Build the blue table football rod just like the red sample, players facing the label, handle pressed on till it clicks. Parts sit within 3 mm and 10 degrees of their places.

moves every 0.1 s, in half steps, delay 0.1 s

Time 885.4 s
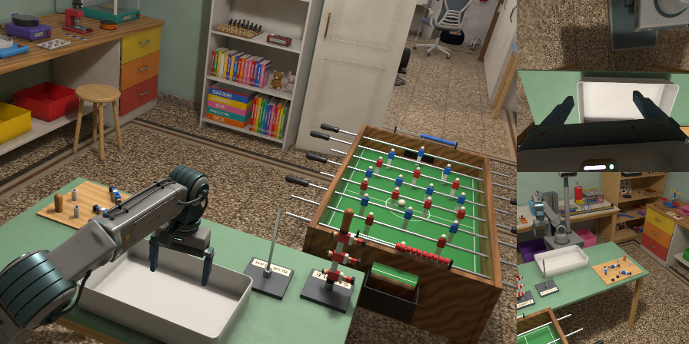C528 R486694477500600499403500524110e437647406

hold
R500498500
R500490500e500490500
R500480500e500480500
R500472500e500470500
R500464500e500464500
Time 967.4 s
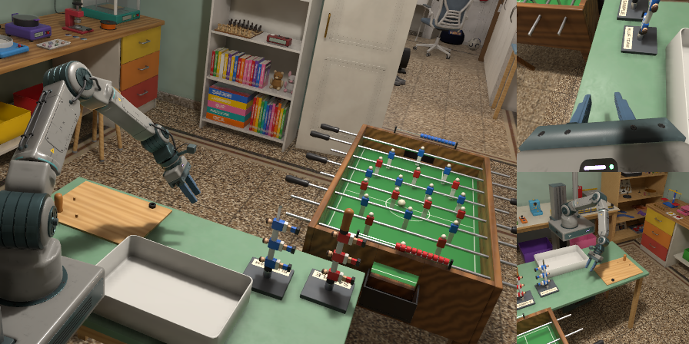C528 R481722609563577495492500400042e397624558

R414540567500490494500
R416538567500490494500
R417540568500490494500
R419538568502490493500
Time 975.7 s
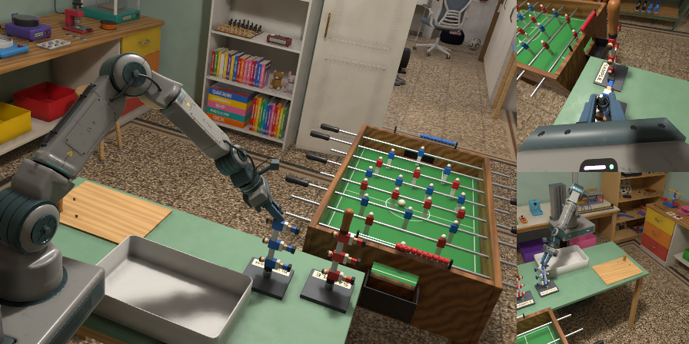C528 R548699558569572505507500400022e441602535

hold
R500500500500500500522
hold
hold
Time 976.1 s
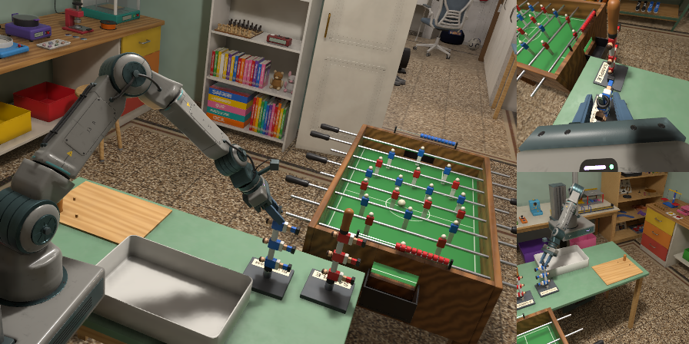C528 R548699558569572505507500400044e441602535

hold
R498496501
R487484499
R470472499
R441460501501500502500
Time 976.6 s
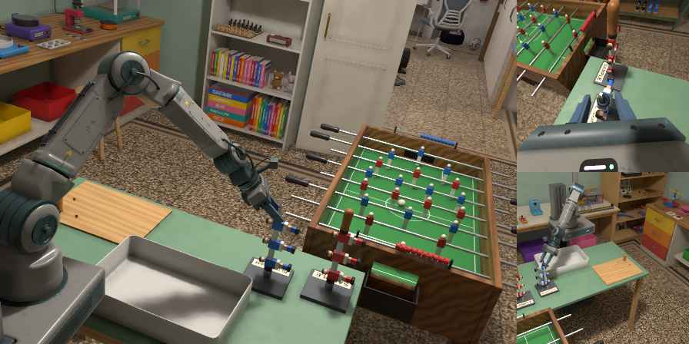C528 R545696558569572505507500400044e438599534

R417460508500502504500
R400482519498504507500e423470500
R394512530498504507500e424490514
R390528538499504509500e432498518
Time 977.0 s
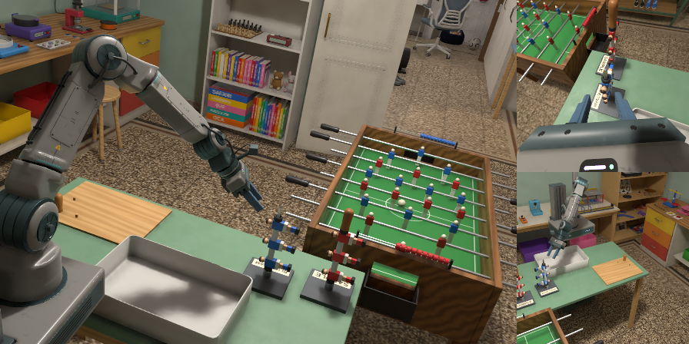C528 R526692561567574504505500400044e423593533

R392530537498504511500e439498513
R393530535498504511500e442500512
R391532535500504511500e443502509
R390530538499504509500e446502506
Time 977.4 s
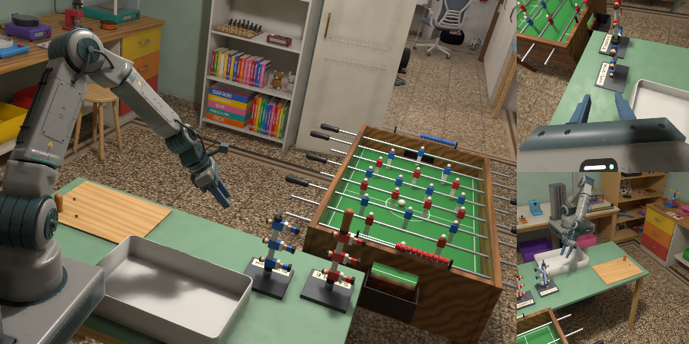C528 R503698569561579502503500400044e410593536

R390530536500504511500e450502504
R392530537500504511500
R394530537500504511500
R391530535500504511500
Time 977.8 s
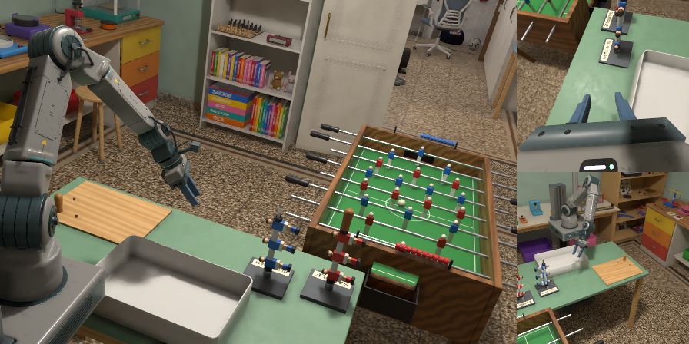C528 R481704577556583500500500400044e400594537

R391530535500504511500
R392530537500504511500
R392530537500504511500
R392530537500504511500
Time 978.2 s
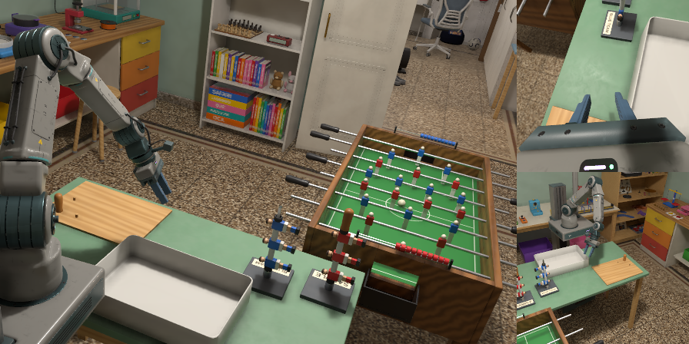C528 R459711584550587498497500400044e392595537

R391528535500504511500e459518510
R391528535500504511500e459520510
R391530535500504511500
R392530537502504510500
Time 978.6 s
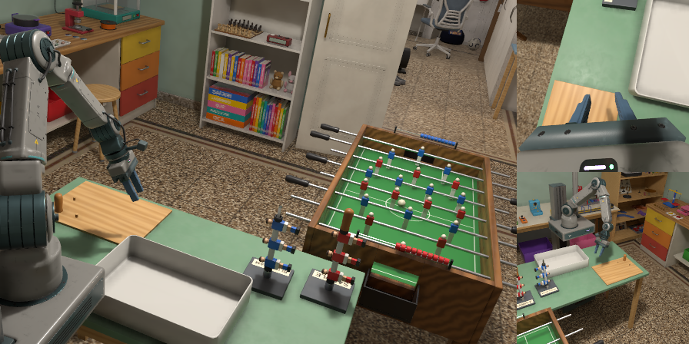C528 R436717592543590497494500400044e384599539

R392528537502504510500
R390528536500504511500
R391528535500504511500
R394530537502504510500
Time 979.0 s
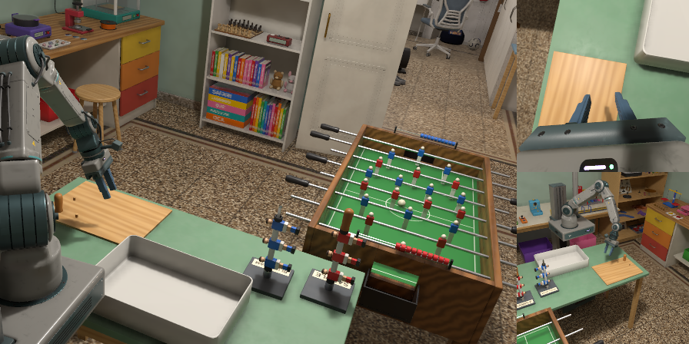C528 R413723599537593496491500400044e377605542

R392530537502504510500
R392528537502502510500e463540514
R392528537500502511500
R395528534502504510500
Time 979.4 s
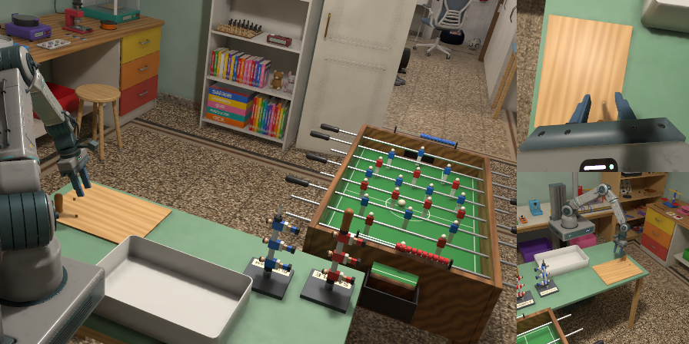C528 R391729607531595496488500401044e370613545

R403526533502504510500
R426518524
R453512516500502504500
R477506507
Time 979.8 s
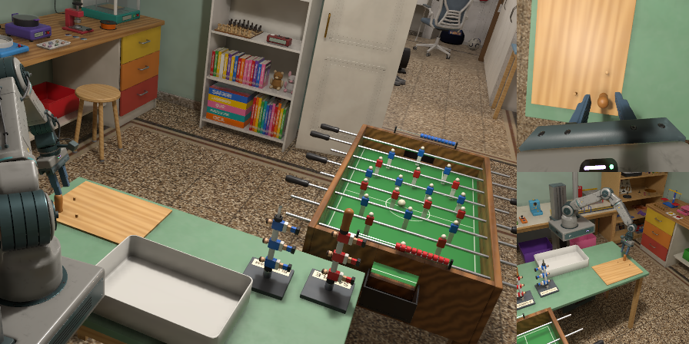C528 R375733613526596496486499401044e366620547

R494502502501500502500
hold
hold
hold
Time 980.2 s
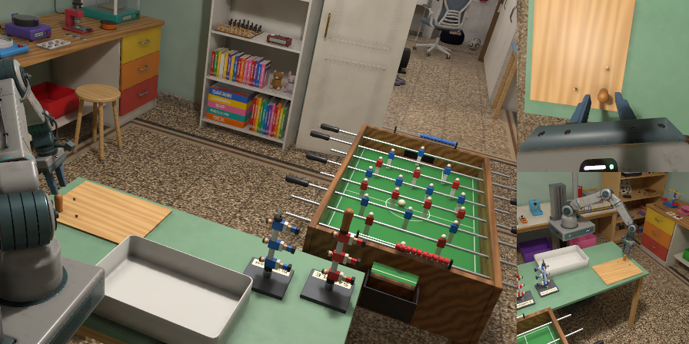C528 R374733613526597496486500401044e366620548

R501514502
R503532501
R502550499
R502558499
R500548500
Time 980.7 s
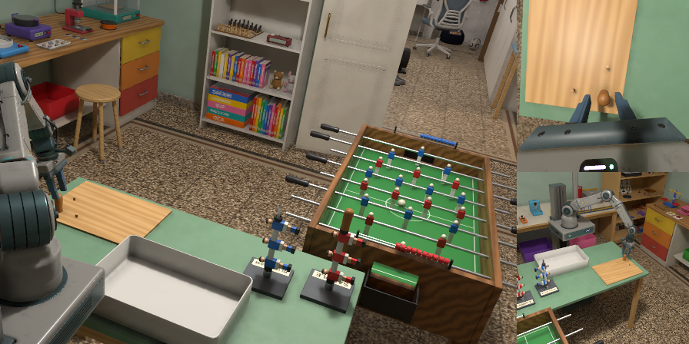C528 R375740613526597496486499401044e365626550

R500534500
R500516500503500501500
hold
hold
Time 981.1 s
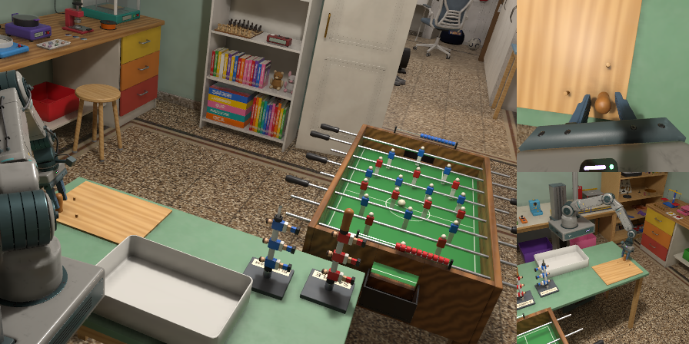C528 R375747613525597497486500401044e365629552

hold
R500498500500500500460
R500498500500500500460
R500500500500500500473
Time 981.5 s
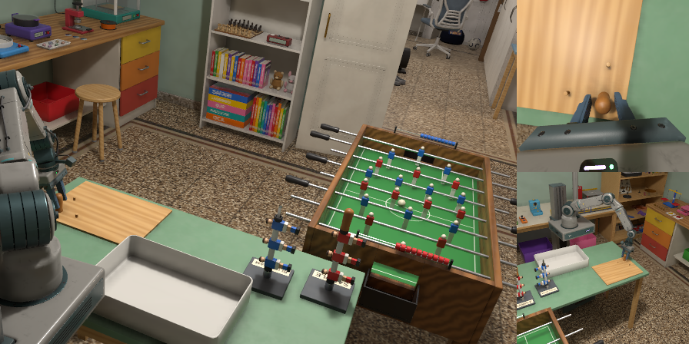C528 R375746613525597497486500401025e365628551

hold
hold
hold
R502480499
R504458499e499472487
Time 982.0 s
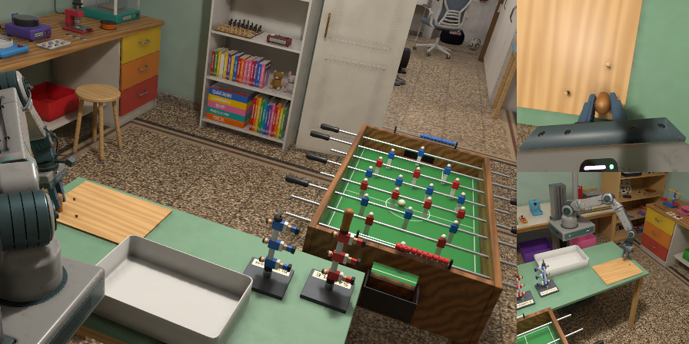C528 R375746613525597497486500401025e365628551

R511430496e505452479
R526416490e516438475
R557424482497500499500e532434477
R586442473e542440482
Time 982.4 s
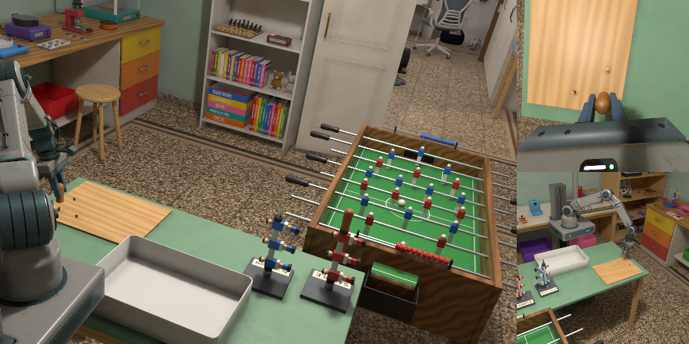C528 R378732612525597497486501401025e368616546

R603460471e547446484
R604464469500500500500
R606464468
R606464468
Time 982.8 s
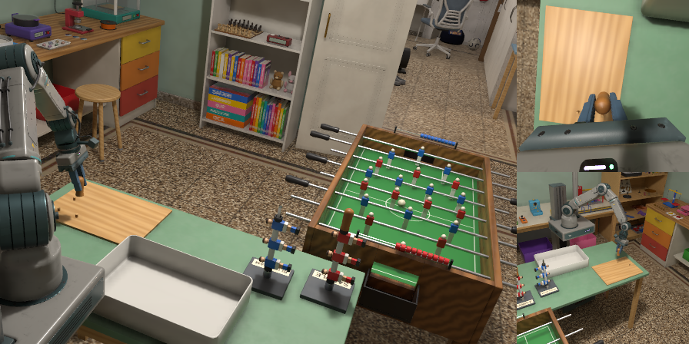C528 R399723605525597496486500401025e379605543

R606466470
R604466470
R604464469
R604464469e547470478
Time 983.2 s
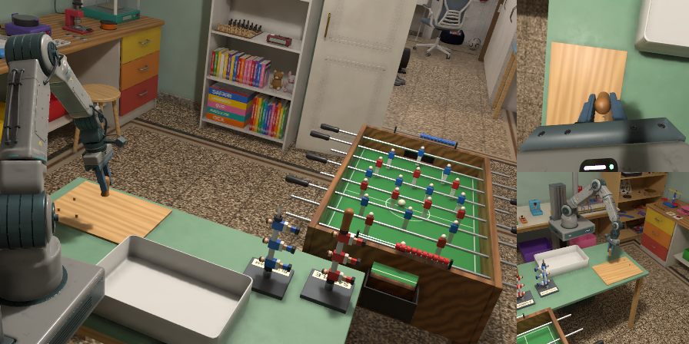C528 R420716599525597496486500401025e391597539

R604464469
R604466469
R606466468499500498500
R606466468
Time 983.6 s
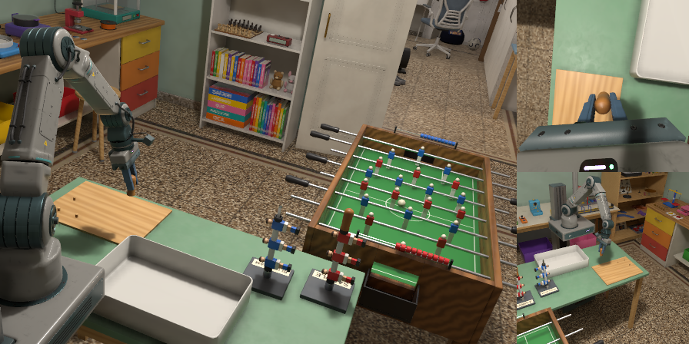C528 R442709592525597496486500401025e402592535

R604464469
R604464469
R606464470e547488482
R604466471e544492485
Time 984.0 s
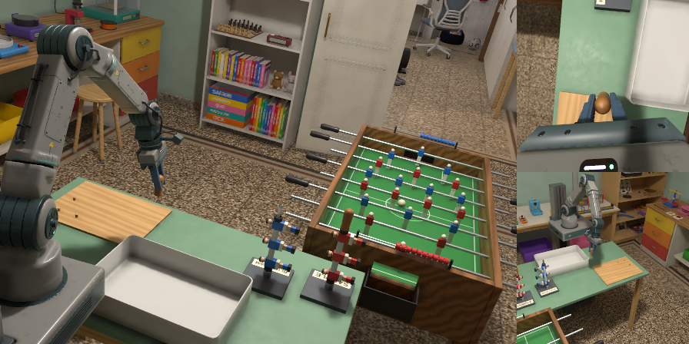C528 R463701586525597496486500401025e413589530

R604466469
R606464468
R606464468
R604464469
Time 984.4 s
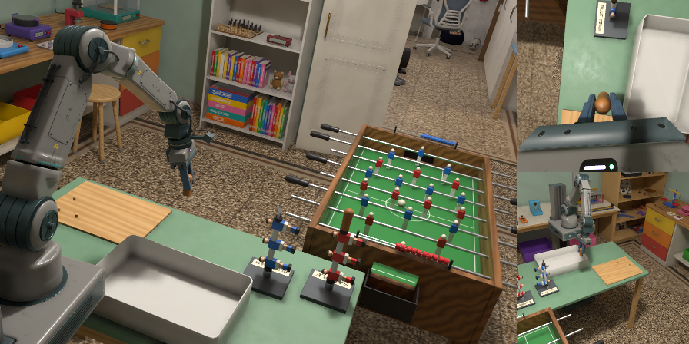C528 R485694579525597496486499401025e423588527

R604466469
R604466469501500497500
R604466469e547512493
R604464469e549516494
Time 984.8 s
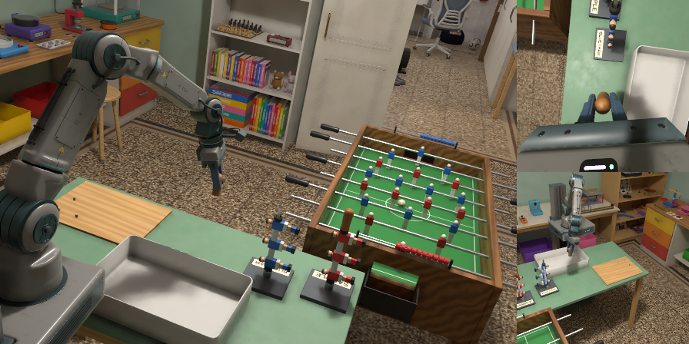C528 R507687573526597496486500401025e434589524

R604466469e554520494
R606466468
R602466469
R592468473
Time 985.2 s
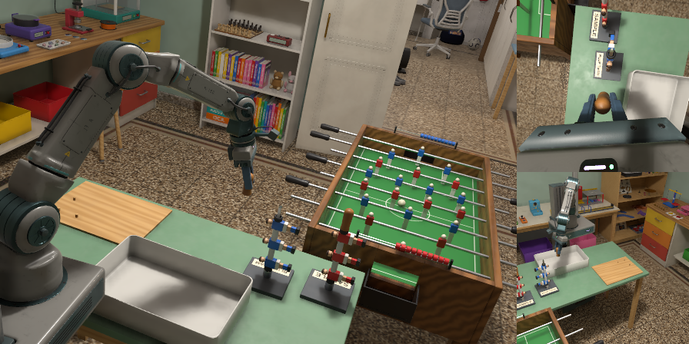C528 R528680566526597496486500401025e445594522

R569476480
R544486485
R519492495
R506498498
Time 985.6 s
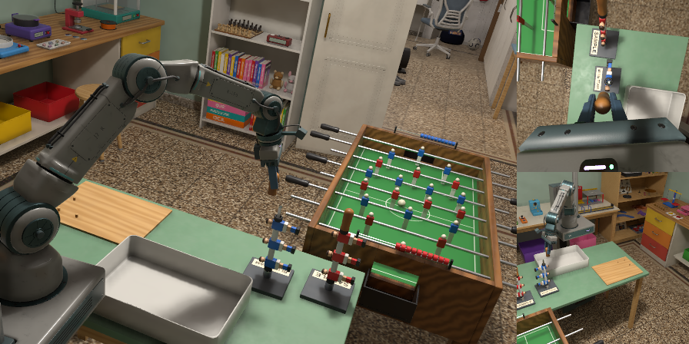C528 R541676562526597496486500401025e452597521

hold
R500500500
hold
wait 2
R515502488
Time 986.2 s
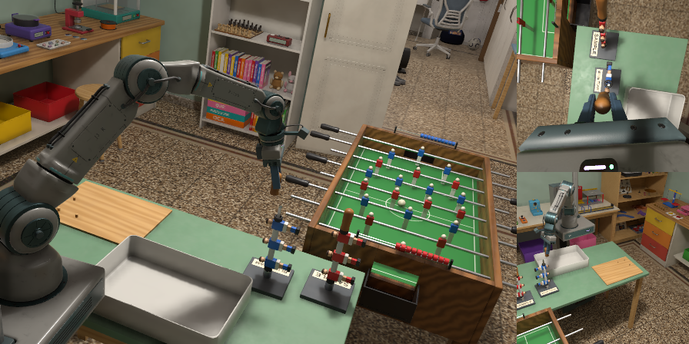C528 R541675562526596496486500401025e452597521

R528504478499500503500
R530514478
R522522485501500502500
R510524492
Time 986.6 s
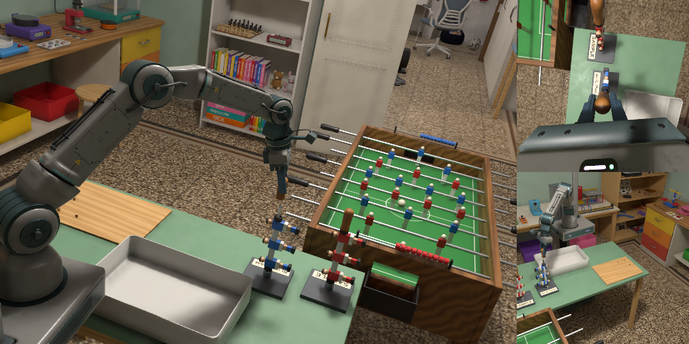C528 R547678558525597496486500401025e456600520

R503520497
R499518498
R498518501
R500522500
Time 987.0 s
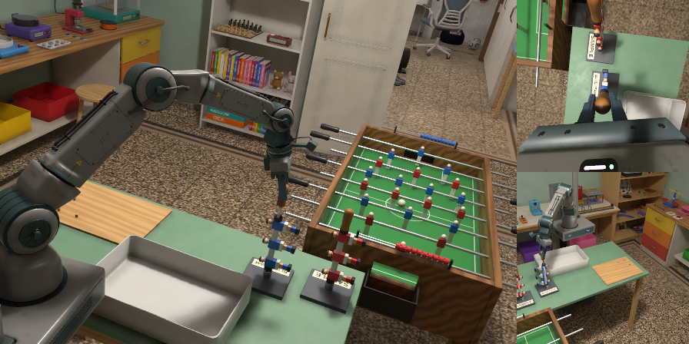C528 R547682558525597496486500401025e457601521

R500526500
R500532500
R500534500
R500530500
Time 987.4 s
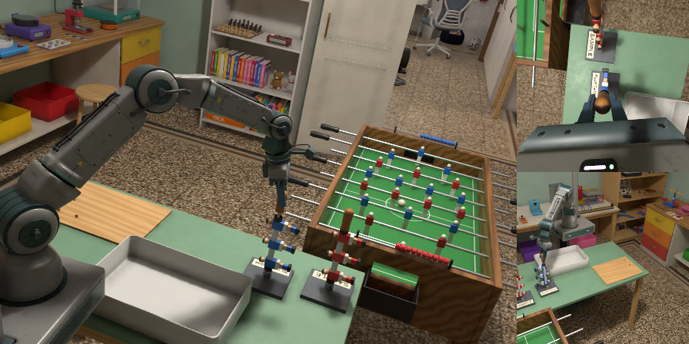C528 R547689558525597496486500401025e459603522

R500522500
R500518500
R498520501
hold
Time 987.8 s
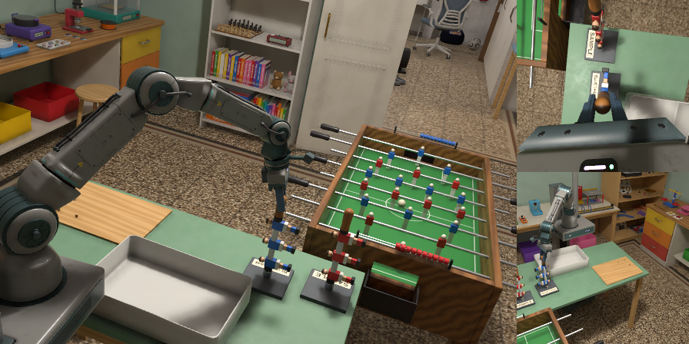C528 R547691558526597497486500401025e459603522

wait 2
R498512501
R498506501
R498500501
R498496501
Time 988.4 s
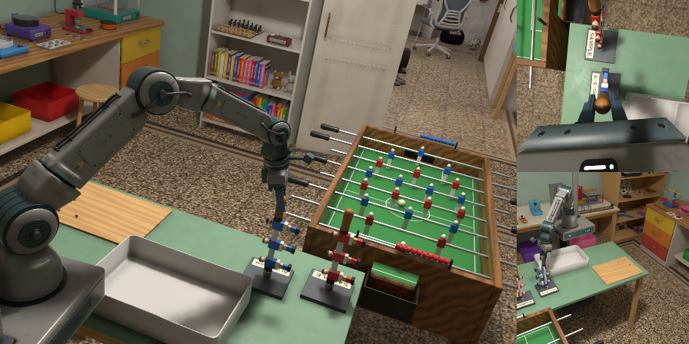C528 R547691558525597496486500401025e459603522

R498494501
hold
hold
R500498500
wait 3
R498500501500500500521
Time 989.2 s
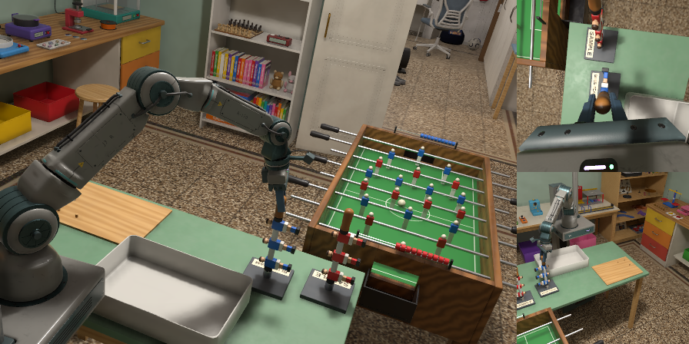C528 R547691558525597496486500401025e459603522

hold
hold
R499500498
R497492499
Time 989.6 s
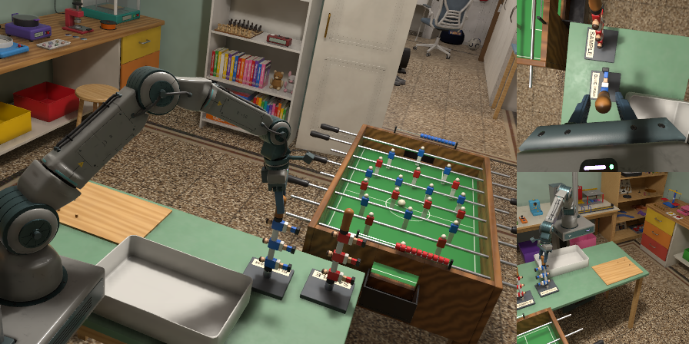C528 R547691558525597496486500401046e459603522

R494472500
R485448506
R469424510
R449420518
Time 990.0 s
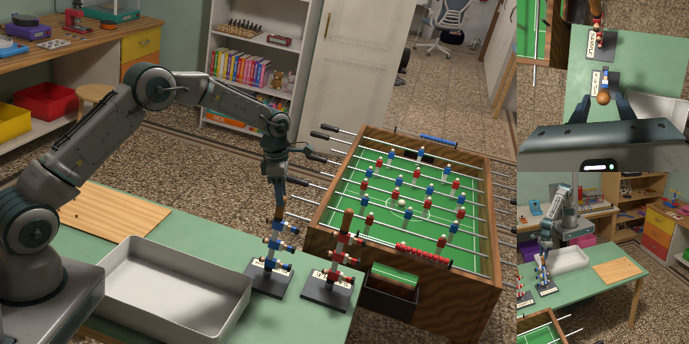C528 R544681559525597497486500401046e455599520

R425438533
R408460544
R403474548
R413478542
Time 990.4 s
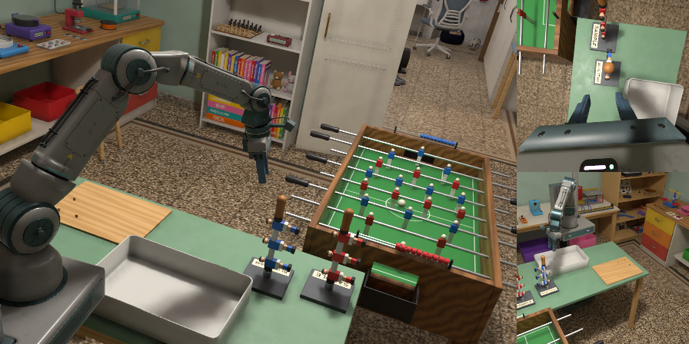C528 R526671567525597497486500401046e443590519

R439486530
R464492518
R486498508
R494500502501500502500
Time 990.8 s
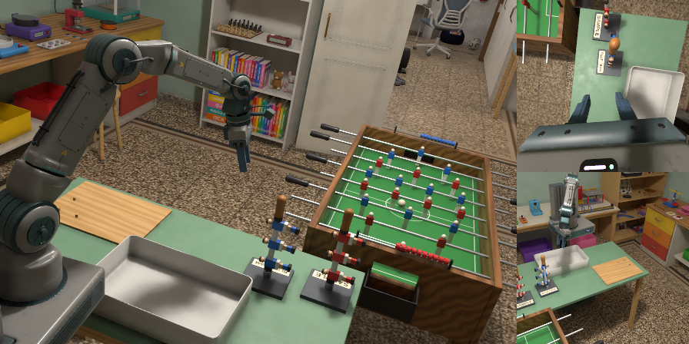C528 R517669571525597496486500401046e437588519

R500500500
hold
hold
hold
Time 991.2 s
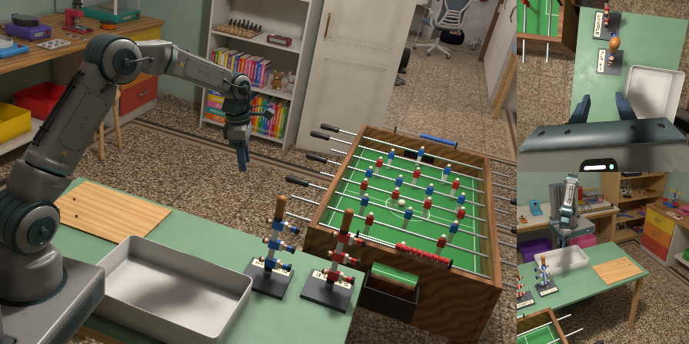C528 R517669571524597497486500401046e438588519

hold
hold
hold
hold
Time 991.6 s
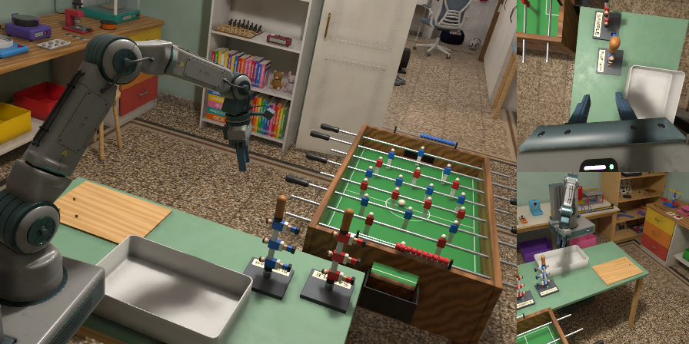C528 R517669571524597497486500401046e438588519

hold
hold
hold
hold
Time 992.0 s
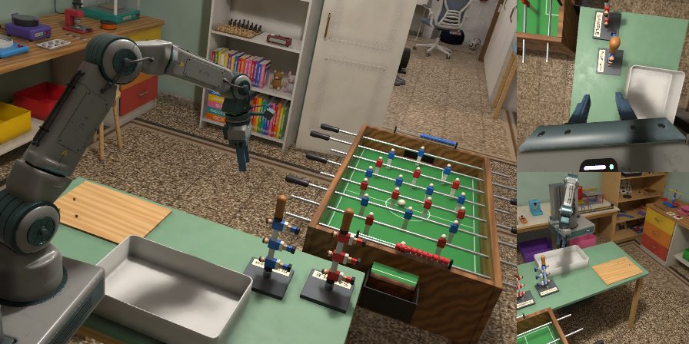C528 R517669571524597497486500401046e438588519

done
